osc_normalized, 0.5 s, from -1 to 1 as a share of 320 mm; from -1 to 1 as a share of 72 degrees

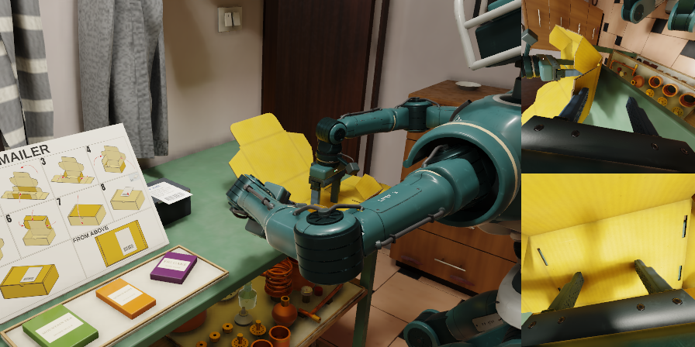R 449 5 775, 0 0 -100, -6 100 0, 88. L 394 254 833, 14 -75 -65, -6 65 -76, 65. Base. Camera -206 1023 1359, 61 -70 -38, -75 -66 2

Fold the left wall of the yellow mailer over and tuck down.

[0.000, 0.000, 0.000, 0.000, 0.000, 0.000, -0.60, 0.106, -0.219, 0.088, -0.007, 0.028, -0.076, -0.19, 0.000, 0.000, 0.000]
